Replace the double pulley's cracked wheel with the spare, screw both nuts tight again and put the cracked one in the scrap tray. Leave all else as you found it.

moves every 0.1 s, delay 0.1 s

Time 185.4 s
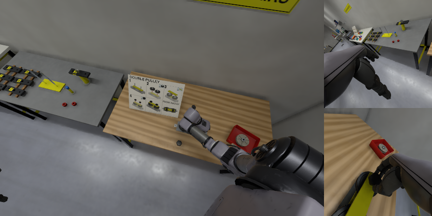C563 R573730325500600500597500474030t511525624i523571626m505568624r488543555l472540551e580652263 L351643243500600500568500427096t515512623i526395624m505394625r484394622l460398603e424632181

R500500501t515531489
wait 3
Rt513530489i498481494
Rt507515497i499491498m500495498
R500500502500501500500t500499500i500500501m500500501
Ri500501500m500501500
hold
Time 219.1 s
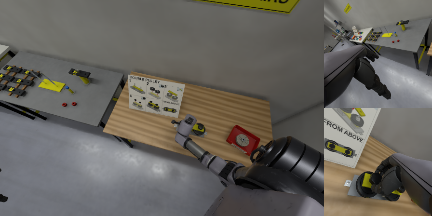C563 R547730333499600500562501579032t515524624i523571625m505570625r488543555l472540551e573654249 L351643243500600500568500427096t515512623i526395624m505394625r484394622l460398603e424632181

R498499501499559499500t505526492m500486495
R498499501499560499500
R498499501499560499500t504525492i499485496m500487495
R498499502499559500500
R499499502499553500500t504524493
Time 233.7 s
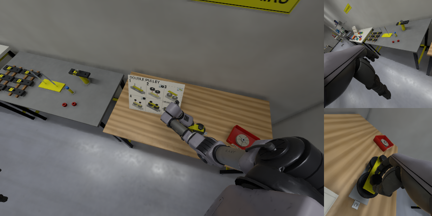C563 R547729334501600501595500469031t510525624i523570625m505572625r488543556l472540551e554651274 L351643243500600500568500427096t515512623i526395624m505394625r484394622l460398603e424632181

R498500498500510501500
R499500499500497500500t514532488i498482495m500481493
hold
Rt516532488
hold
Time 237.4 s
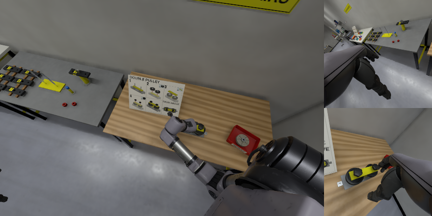C563 R542704317500600500594500535075t515502624i525592625m505592625r489540566l473537559e561653239 L351643243500600500568500427096t515512623i526395624m505394625r484394622l460398603e424632181

hold
hold
hold
hold
hold
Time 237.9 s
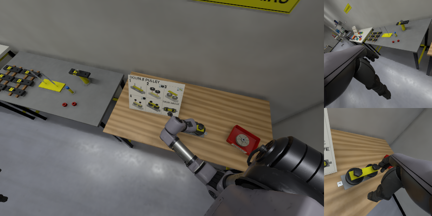C563 R542704317500600500594500535075t515502624i525592625m505592625r489540566l473537559e561653239 L351643243500600500568500427096t515512623i526395624m505394625r484394622l460398603e424632181

done
